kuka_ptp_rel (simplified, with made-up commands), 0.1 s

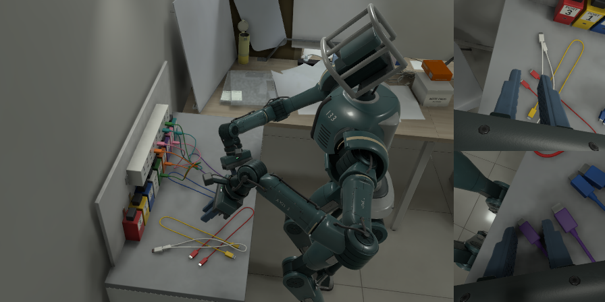R joints 47 16 -58 88 80 -89 -67, 389 36 19, -34 47 -81, 82 58 -1, 31. L joints 115 87 -98 116 81 -75 31, 462 408 259, 57 1 -82, 1 -100 0, 22. Torso joints 383. Base. Camera 318 1189 1175, 9 -75 -65, -99 -13 2

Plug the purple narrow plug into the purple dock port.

; hold
